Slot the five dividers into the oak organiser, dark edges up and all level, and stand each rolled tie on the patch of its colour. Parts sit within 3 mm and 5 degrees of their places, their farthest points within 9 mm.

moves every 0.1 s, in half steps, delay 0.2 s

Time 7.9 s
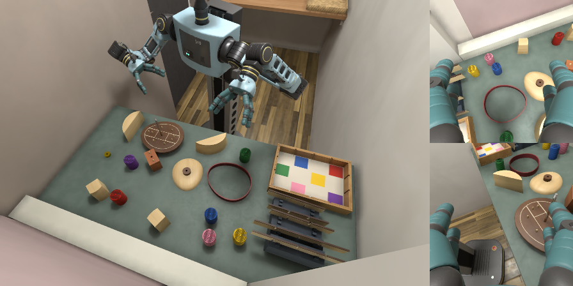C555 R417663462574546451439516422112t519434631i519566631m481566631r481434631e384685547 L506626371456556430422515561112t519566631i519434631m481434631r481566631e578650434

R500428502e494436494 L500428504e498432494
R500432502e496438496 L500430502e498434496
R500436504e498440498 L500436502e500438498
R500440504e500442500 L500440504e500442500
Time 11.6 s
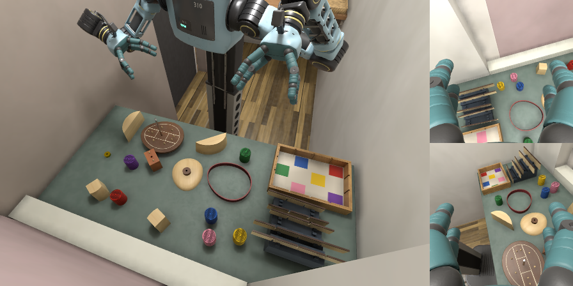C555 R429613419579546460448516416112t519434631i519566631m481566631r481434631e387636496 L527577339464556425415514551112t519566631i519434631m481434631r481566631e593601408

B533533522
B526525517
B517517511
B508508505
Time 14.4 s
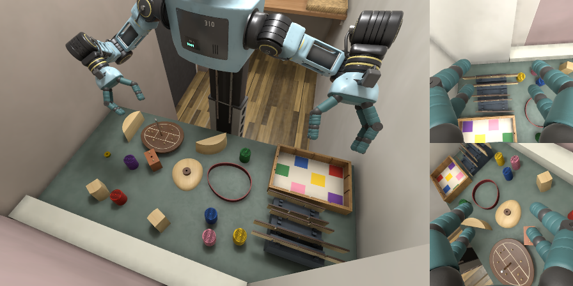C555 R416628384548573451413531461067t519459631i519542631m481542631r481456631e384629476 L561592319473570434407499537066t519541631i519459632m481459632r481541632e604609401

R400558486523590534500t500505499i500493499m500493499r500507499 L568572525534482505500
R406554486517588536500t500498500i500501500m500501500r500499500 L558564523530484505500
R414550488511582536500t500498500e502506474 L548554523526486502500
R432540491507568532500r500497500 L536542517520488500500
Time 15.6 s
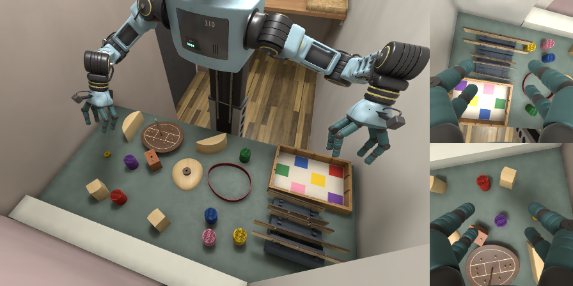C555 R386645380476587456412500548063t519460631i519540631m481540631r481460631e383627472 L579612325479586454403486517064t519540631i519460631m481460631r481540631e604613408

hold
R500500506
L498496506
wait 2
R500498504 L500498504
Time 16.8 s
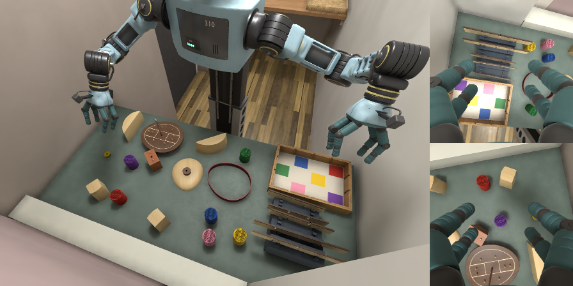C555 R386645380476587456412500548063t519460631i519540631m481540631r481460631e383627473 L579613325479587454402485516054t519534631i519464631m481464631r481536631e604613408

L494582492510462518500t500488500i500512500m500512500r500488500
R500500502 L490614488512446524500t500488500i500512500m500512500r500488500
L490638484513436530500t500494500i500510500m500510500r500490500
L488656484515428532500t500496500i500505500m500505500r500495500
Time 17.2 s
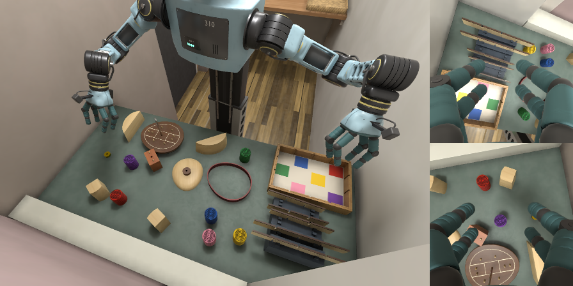C555 R386645380476587456412500548063t519460631i519540631m481540631r481460631e383627473 L578623323480587455403477499028t519521631i519477631m481477631r481523631e602616411

L486662482517424534500t500497499i500502499m500502499r500498499
L486666482517422534500t500493498i500507498m500507498r500493498
L486666482515422536500t500499500i500501500m500501500r500499500
L486666482515422536500t500502501
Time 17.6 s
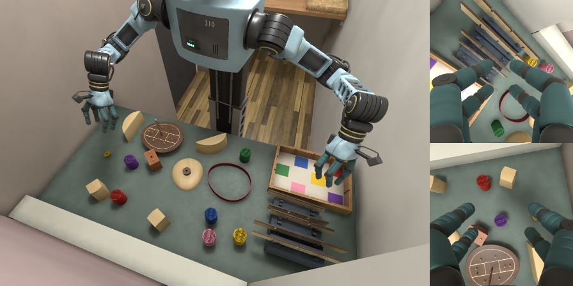C555 R387645380476587456412500548063t519460631i519540631m481540631r481460631e383627472 L577648320482588456417463459016t519515631i519483630m481483630r481517630e599623416

L486664484515424534500t500503501
L486650486513430530500
L488632488512438526500
L490598490508454520500
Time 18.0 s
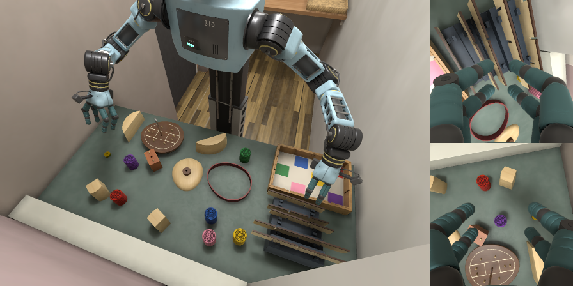C555 R387645380476587456412500548063t519460631i519540631m481540631r481460631e383627472 L575674317483589457448455427018t519517631i519483631m481483631r481517631e593631416

L494568494506468514500
L496538498502480508500
hold
hold
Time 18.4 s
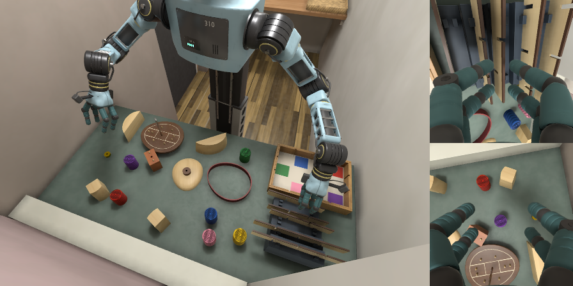C555 R386645380476587456412500548063t519460631i519540631m481540631r481460631e383627473 L574687315484589457469454417018t519517631i519483631m481483631r481517631e588636415

hold
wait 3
L502498502
hold
hold
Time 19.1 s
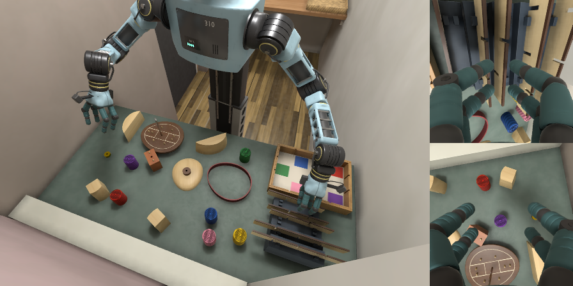C555 R386645380476587456412500548063t519460631i519540631m481540631r481460631e383627473 L574688315485589456471454416018t519517631i519483631m481483631r481517631e587636415

L502510500
L500526500
L500550500e484514494
L500568500e478518494
L500572502
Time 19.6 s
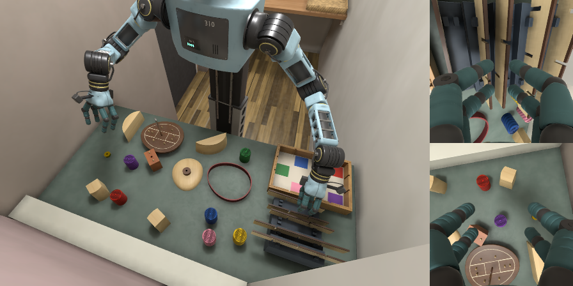C555 R386645380476587456412500548063t519460631i519540631m481540631r481460631e383627473 L574691315485589456471454416018t519517631i519483631m481483631r481517631e586637415

L498568502
L500556504
L500542504
L500526504
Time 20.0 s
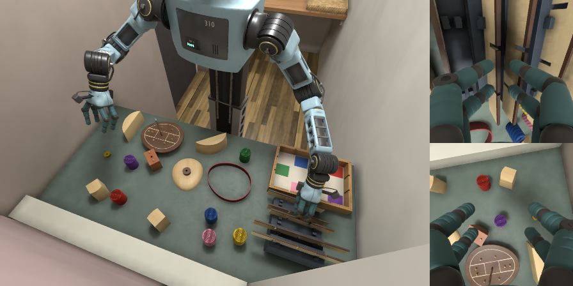C555 R386645380476587456412500548063t519460631i519540631m481540631r481460631e383627473 L574702314485589456471454416018t519517631i519483631m481483631r481517631e583640414

hold
hold
L500500502
hold
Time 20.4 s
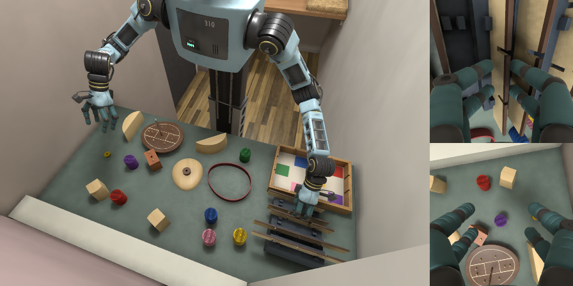C555 R386645380476587456412500548063t519460631i519540631m481540631r481460631e383627473 L574706315485589456471454416018t519517631i519483631m481483631r481517631e582640413

hold
L500498502504500498500t500494499i500504500m500504500r500496500
L500498502506500498500t500494499
L500498500510500496500t500495500i500504500m500504500r500496500
L500498500510500496500t500496500i500504500m500504500r500496500
L500498500510500496500t500496500i500504500m500504500r500496500
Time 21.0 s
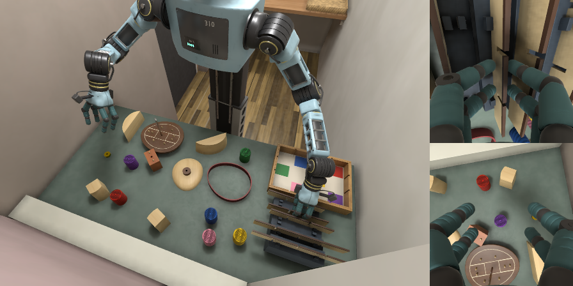C555 R386645380476587456412500548063t519460631i519540631m481540631r481460631e383627473 L574706315486590459471456415009t519512631i519486631m481486631r481514631e583640412

Lt500496500i500504500m500504500r500496500
Li500504500m500504500r500496500
Lt500501500i500499500m500499500r500496500
L500488502t500498499i500502499m500502499r500499499
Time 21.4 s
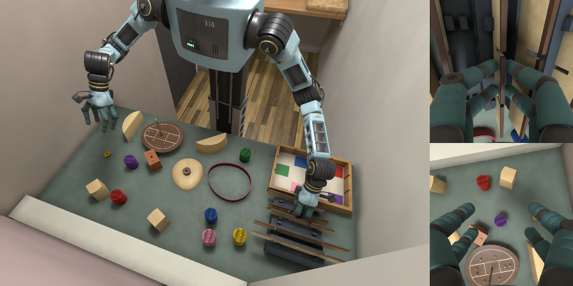C555 R386645380476587456412500548063t519460631i519540631m481540631r481460631e383627473 L574706314487592463470461413003t519509631i519490631m481490631r481510631e583640410

L500476502t500488494i500517492m500517492r500484492
L500454502t500478488i500532481m500532481r500470481
L500432502t500473482i500539470m500539470r500463471
L500406502t500474483i500537471m500537471r500464472e520484504
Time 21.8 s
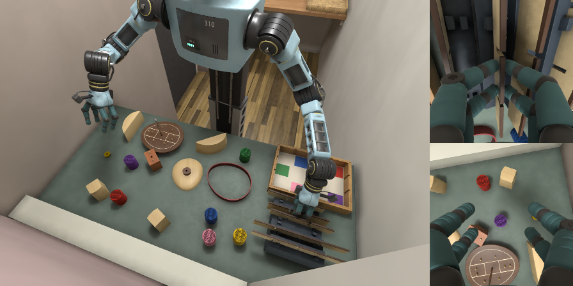C555 R387645380476587456412500548063t519460631i519540631m481540631r481460631e383627473 L574703315487592463470461413000t519507630i519491630m481491630r481507630e584639410

L500388504502500500500m500537471e522480502
L508378510504492502500t500476484r500465473e524480502
L522380520508482504500e522480504
L547410543516458510500
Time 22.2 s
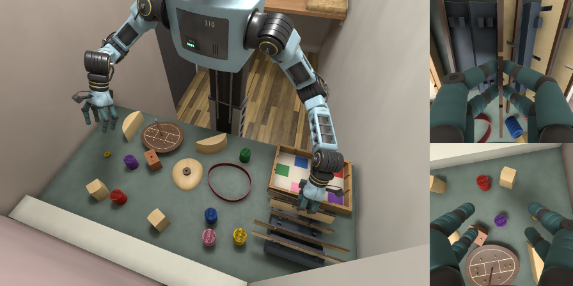C555 R386645380476587456412500548063t519460631i519540631m481540631r481460631e383627473 L574687315488592463471461413000t519506629i519491630m481492630r481506630e587636411

L571444563522436514500
L589480580528418516500
L597498586528408514500
L598510588528404512500
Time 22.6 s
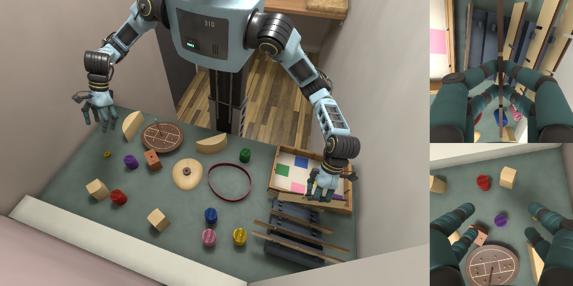C555 R386645380476587456412500548063t519460631i519540631m481540631r481460631e383627473 L583676322491595469499469405000t519506629i519491630m481492630r481506630e589635415

L600514588526404510500
L600518590526402508500e483512530
L600520592524402504500e493502530
L598528590522402502500e501496530
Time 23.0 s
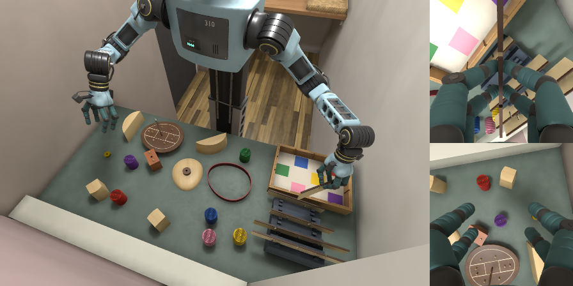C555 R386645380476587456412500548063t519460631i519540631m481540631r481460631e383627473 L599678336498598480548483414000t519506629i519491630m481492630r481506630e587636421

L595538586520406498500
L585556577516416498500
L571570565514430496500t500476486i500538470
L549580547510450496500
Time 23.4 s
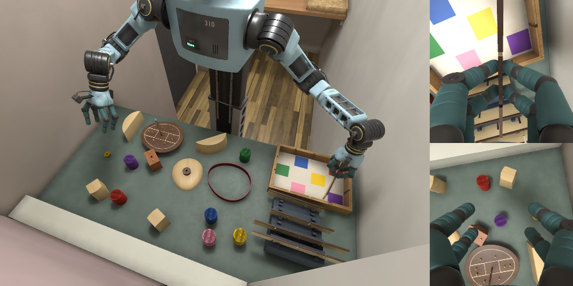C555 R387645380476587456412500548063t519460631i519540631m481540631r481460631e383627472 L615685350504600492587492451000t519506629i519491630m481492630r481506630e587636426

L531584531506468496500
L516576516
L506560510
L502536506
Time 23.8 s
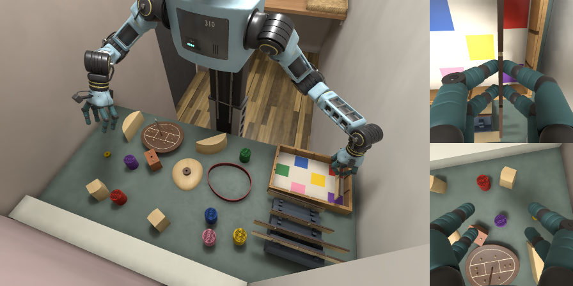C555 R387645380476587456412500548063t519460631i519540631m481540631r481460631e383627472 L620696355507600497594493467000t519506630i519492630m481492630r481506630e584638426

hold
hold
hold
hold
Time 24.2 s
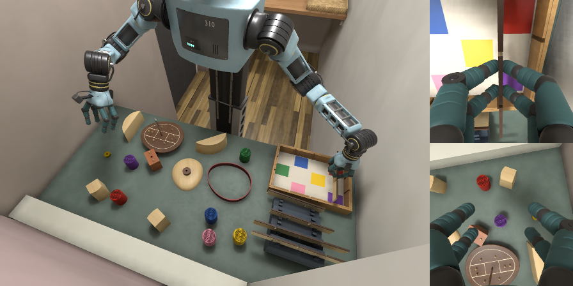C555 R386645380476587456412500548063t519460631i519540631m481540631r481460631e383627472 L621701355507600497594492467000t519506630i519492630m481492630r481506630e584639426

L500506502502500504500
L502514502502500508500
L502522502502500508500
L502526502
L500528504
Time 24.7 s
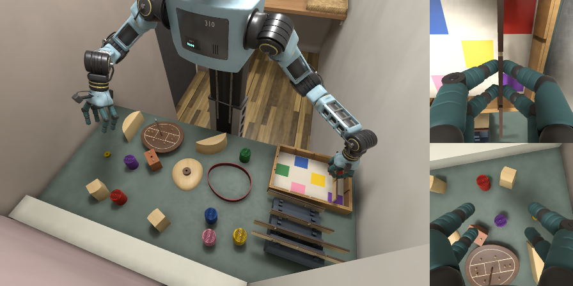C555 R386645380476587456412500548063t519460631i519540631m481540631r481460631e383627472 L621702355505600498594495467000t519506630i519492630m481492630r481506630e584639424

L500524504500500502500
L498516504
hold
hold
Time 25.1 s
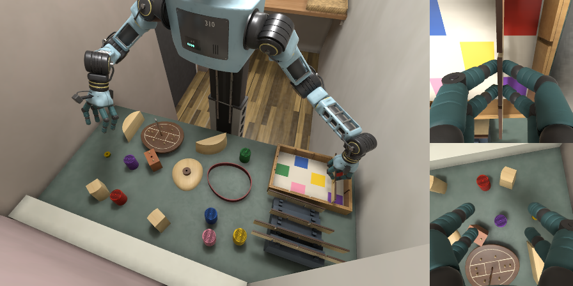C555 R387645380476587456412500548063t519460631i519540631m481540631r481460631e383627472 L621706355503600498594496467000t519506630i519492630m481492630r481506630e584639423

L500500502
hold
hold
L502494502
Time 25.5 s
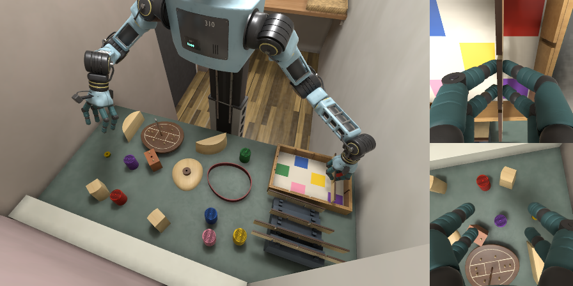C555 R386645380476587456412500548063t519460631i519540631m481540631r481460631e383627472 L621707355503600498594497467000t519506630i519492630m481492630r481506630e584639423

L502492502500502500500
L502496502t500477486i500538469m500537470
L502506502
L500514502
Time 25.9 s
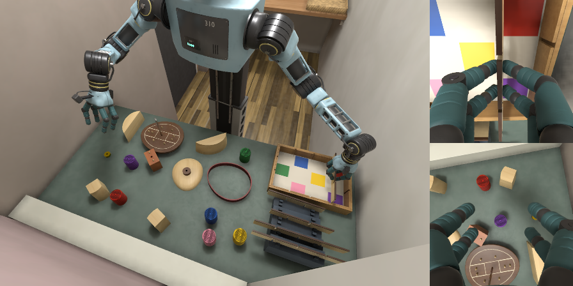C555 R386645380476587456412500548063t519460631i519540631m481540631r481460631e383627472 L621707355503600498594497467000t519506630i519492630m481492630r481506630e584639423

L500516502
L500514502
hold
hold
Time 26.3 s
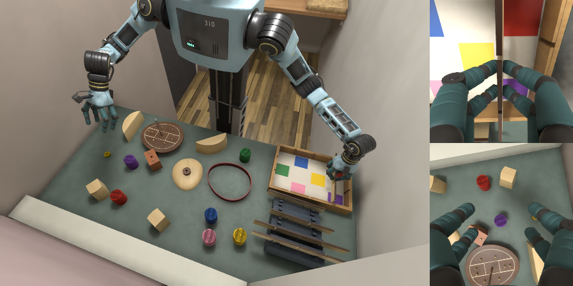C555 R386645380476587456412500548063t519460631i519540631m481540631r481460631e383627472 L621707355503600498594496467000t519506630i519492630m481492630r481506630e584639422

hold
L502508502
L502502502500500502500
L502496502
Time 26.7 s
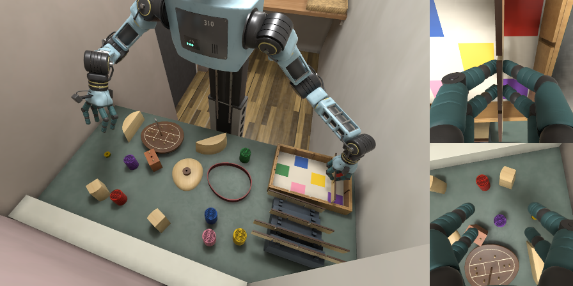C555 R386645380476587456412500548063t519460631i519540631m481540631r481460631e383627472 L621707355503600498594496466000t519506630i519492630m481492630r481506630e584639422

L502492502
L500498502
L500504502
L498512502
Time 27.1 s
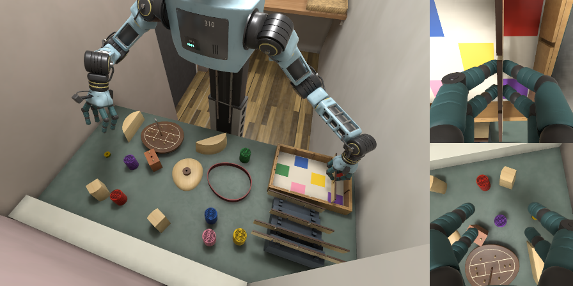C555 R387645380476587456412500548063t519460631i519540631m481540631r481460631e383627472 L621707355502600498594497466000t519506630i519492630m481492630r481506630e584639423

L498516502e490506494
L500518502
hold
hold
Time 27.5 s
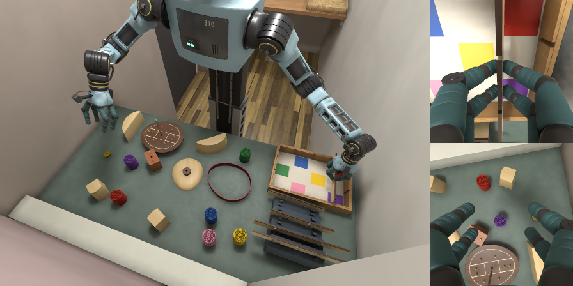C555 R386645380476587456412500548063t519460631i519540631m481540631r481460631e383627472 L621707355503600497594497466000t519506630i519492630m481492630r481507630e584639422

Lt500475484i500537472m500536472r500465472
hold
hold
L500506502
L500498502
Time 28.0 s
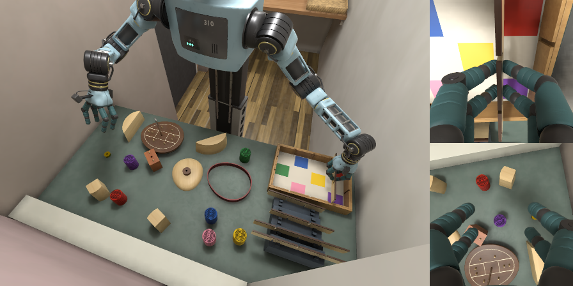C555 R386645381476587456412500548063t519460631i519540631m481540631r481460631e383627473 L621707355503600497594496466000t519506630i519492630m481492630r481506630e583639422

L500492502502500506500
L500488502502500510500
L500486504504500514500
L498486504504500514500
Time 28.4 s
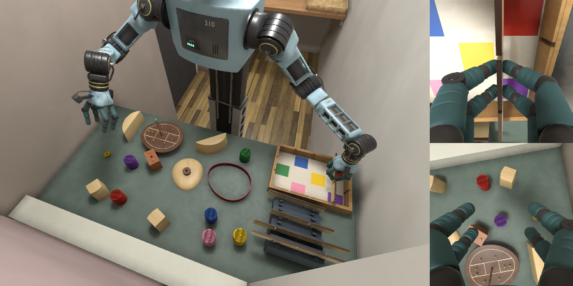C555 R387645380476587456412500548063t519460631i519540631m481540631r481460631e383627472 L621707355501600498594499466000t519506630i519492630m481492630r481506630e584639422

L498490504504500510500
hold
hold
hold
